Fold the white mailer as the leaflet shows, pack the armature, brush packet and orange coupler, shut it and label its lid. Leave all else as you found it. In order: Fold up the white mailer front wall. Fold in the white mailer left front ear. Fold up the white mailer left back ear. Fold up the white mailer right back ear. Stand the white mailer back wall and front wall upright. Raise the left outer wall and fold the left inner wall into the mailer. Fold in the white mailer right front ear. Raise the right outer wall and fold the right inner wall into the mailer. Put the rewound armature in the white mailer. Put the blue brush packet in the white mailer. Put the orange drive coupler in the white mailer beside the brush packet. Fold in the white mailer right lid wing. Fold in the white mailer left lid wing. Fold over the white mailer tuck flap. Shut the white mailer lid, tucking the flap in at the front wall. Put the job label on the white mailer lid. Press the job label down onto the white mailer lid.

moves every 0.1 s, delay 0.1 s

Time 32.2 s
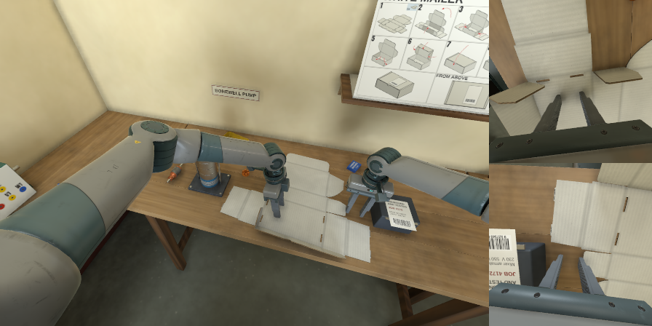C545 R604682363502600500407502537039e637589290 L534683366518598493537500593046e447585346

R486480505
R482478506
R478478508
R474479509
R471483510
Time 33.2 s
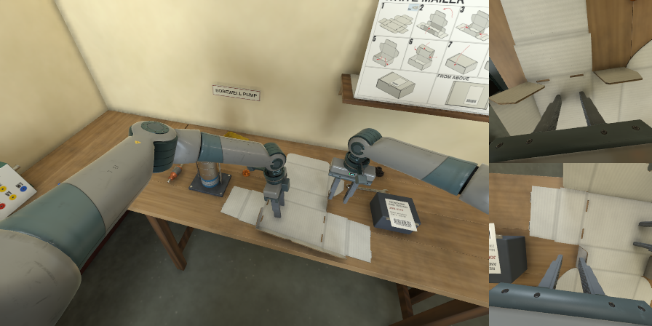C545 R586671370501600500407501537040e630585299 L534683366519598492537500593046e447585346

R471536511e471519515
R482530507e480516508
hold
hold
hold
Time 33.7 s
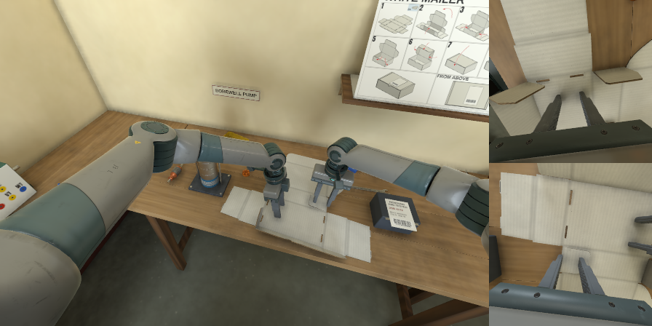C545 R576682374501600500407501537040e620591305 L534683366519598493537500593046e447585346

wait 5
R501498500
R510483496
R522467492
R539464486
R547471482
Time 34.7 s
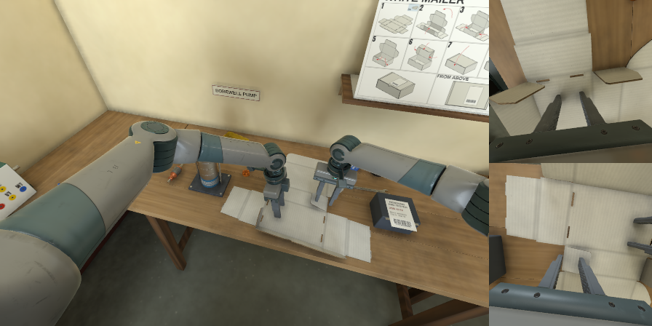C545 R579678373501600500407500537040e624589304 L534683366519598492537500593046e448585346

R536472486498500501500
R514468494496500502500e511481497
R488474503494500502500
R472489508494500502500
R472513507493500502500
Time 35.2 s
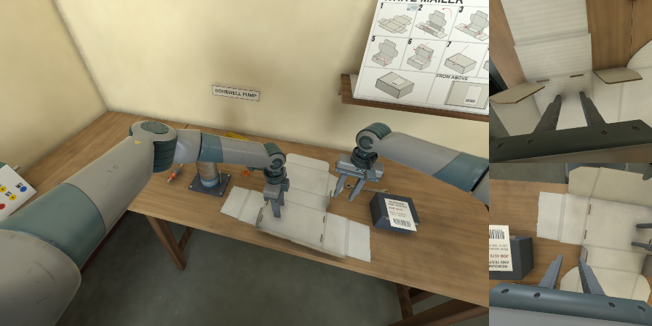C545 R589664369499600498407500537040e632581299 L534683366519598493537500593046e447585346

R481528506493500502500
R491530503491500503500
R496523502488500504500
R498515501486500505500
R498512501485500506500
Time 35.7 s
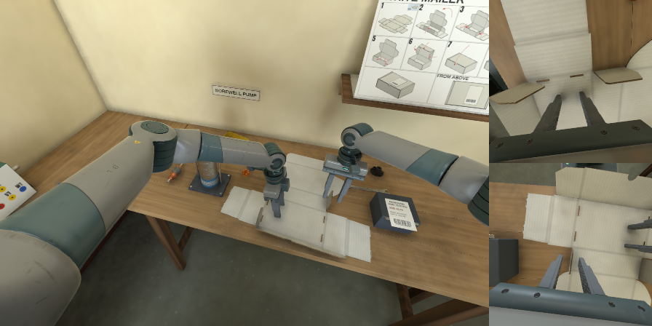C545 R582672371495599486407500537040e622586306 L534683366519598493537500593046e447585346

R498512501484500506500
R498511501485500506500
R498508500489500504500
hold
hold
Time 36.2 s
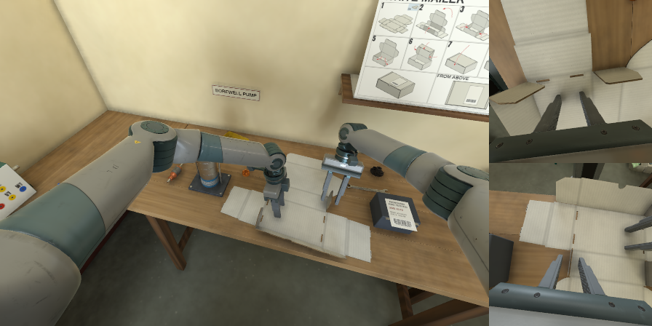C545 R582676371486593465407500537040e606590314 L534683366519598493537500593046e447585346

hold
hold
hold
hold
R500500500500500500460
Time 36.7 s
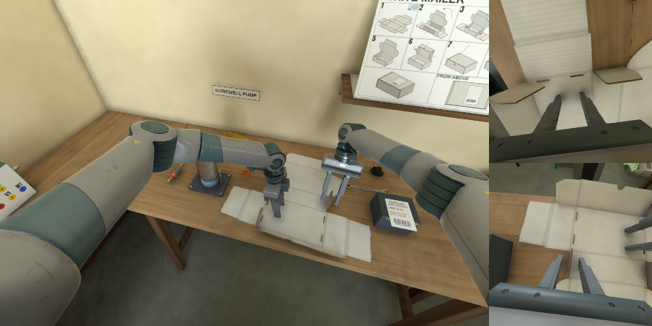C545 R581677371486592464407500537040e605591315 L534683366519598493537500593046e447585346

hold
hold
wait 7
R500500499 L498496497500501500540
L497477496500501501540e494484504
L496458494500501501540e493470508
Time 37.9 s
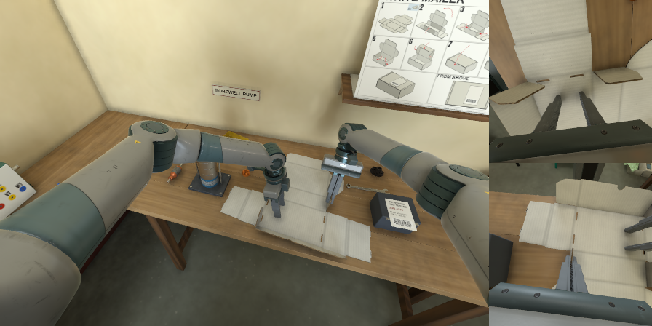C545 R581677371486592464407500537002e605590315 L534683366519598493537500593046e447585346

L497443493501500501540e491460509
L494442486501500502532e488463507
L492448478501500502500e487468505
L489464466501500502500e485477503
L487480456e486484502
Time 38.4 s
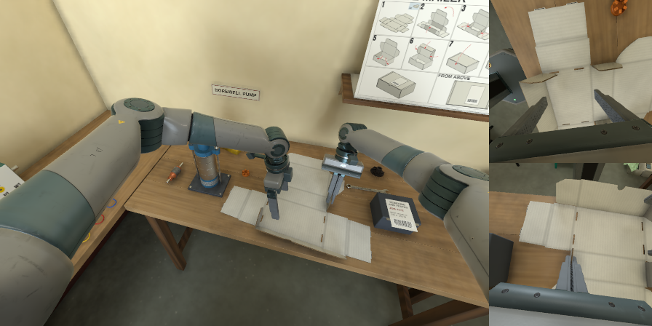C546 R581677370486592464407500537002e606590313 L532664361517598494537500593118e442571348

L487501450500500502500
L488516454500500502500
L494534467500500502500
L499544482500500502500
L501536492
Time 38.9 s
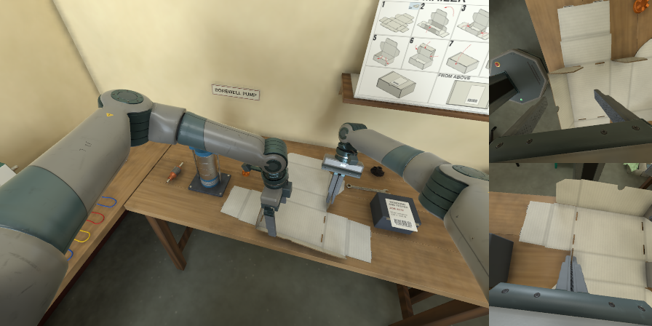C546 R581677370486592464407500537002e606590313 L528664344514599495537499593118e438569348

L501521497
hold
L499501499
hold
hold
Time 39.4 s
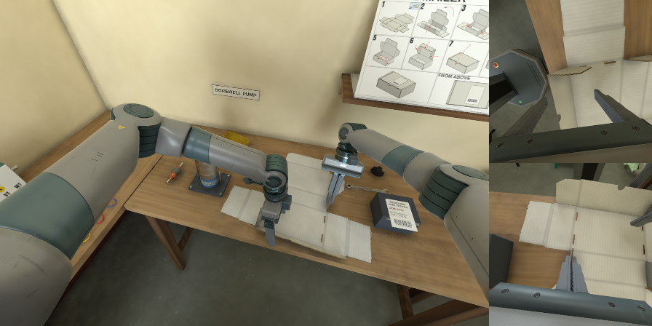C546 R581677370486592464407500537002e606590313 L528673342513599495537500593118e440575347

hold
hold
L499500500
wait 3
L500499500500500500460
L500499500500500500460
L500499499500500500460
L500499499500500500460
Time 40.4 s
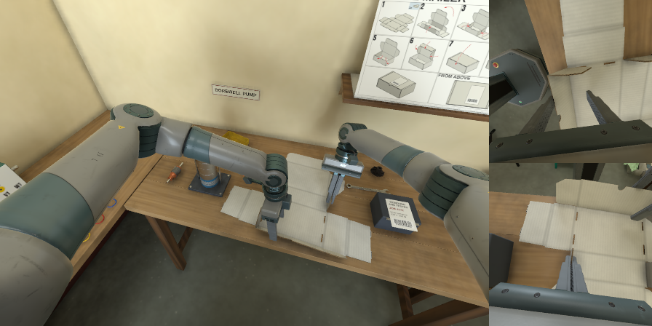C546 R582677370486592464407500537002e606590313 L528673342513599495537500593070e440575347

L499500499500500500460
L499500500500500500460
hold
hold
hold
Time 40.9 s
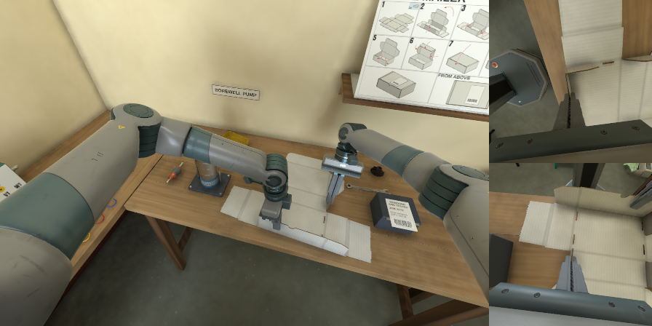C546 R581677370486592464407500537002e606590314 L528673343513599495537500593003e440575347

hold
R500499498507500497500
R499498496513500495500
R499496494519500493500e547490475
R499496493522500492500e546490473
R498496492523500491500
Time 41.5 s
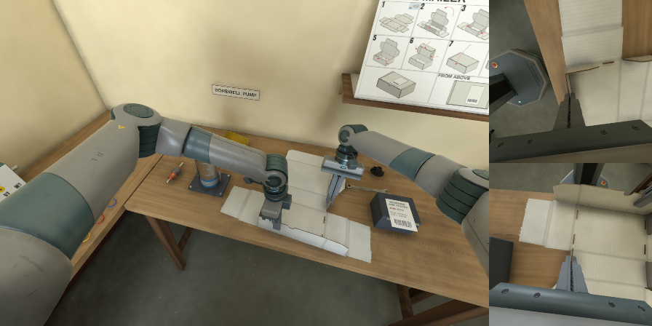C546 R581676369490596473407500537002e615589309 L528673343513599495537499593003e440575347

R498496492523500491500
R497497491523500491500
R497498491523499491500
R497498491523499491500
R497499491523499491500
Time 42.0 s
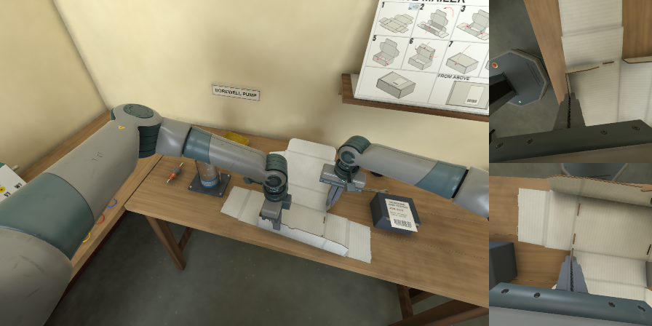C545 R580675366502600505407500537002e630586298 L528673343513599495537500593003e440575348

R497500491523500491500
R497501490523500491500e508511486
R497502490522500491500
R497502491522500491500
R497503491522500491500
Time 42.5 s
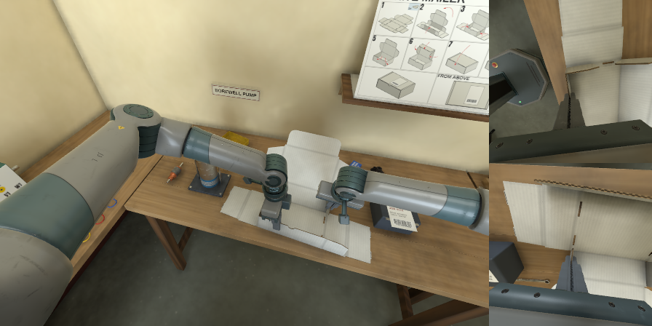C545 R578674363515591538407500537002e636590291 L528673343513599495537500593003e440575348

R497504491522500491500
R497505492522500491500
R497505492521500491500
R497506492521500491500e490529491
R497506492521500491500e488529492
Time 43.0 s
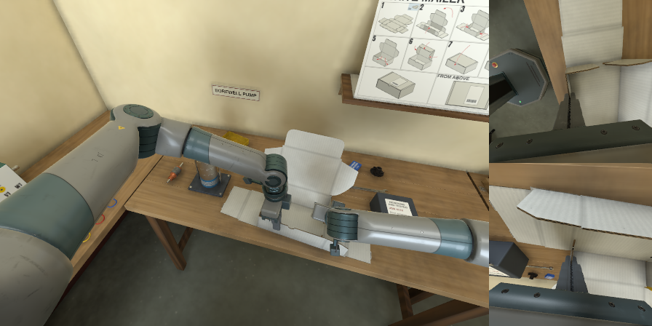C545 R577675360526572565407500537002e634601285 L528674343513599495537500593003e440576348

R497507493519500492500e488527493
R497507494516500494500e489523494
R498507495512500495500
R498507496510500496500
R499506497507500497500
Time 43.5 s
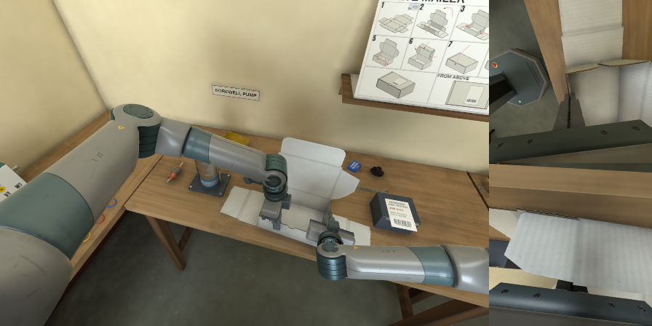C545 R576676357532548582407500537002e630611282 L528673343513599495537500593003e440575348

R499505498
hold
hold
hold
L499500499500500501540
L499500499500500501540
